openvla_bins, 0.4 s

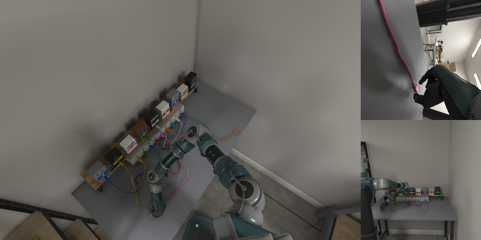R -147 505 982, -49 81 31, 71 58 -39, 15, tips 15 26 124, 15 69 125, 6 43 74, -10 40 66, -21 39 60. Base. Camera 1119, 0 -55 -83

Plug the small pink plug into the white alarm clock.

128 130 130 128 129 129 34 128 131 128 128 126 128 128 128 128 128 128 128 128 128 128 128 128 128
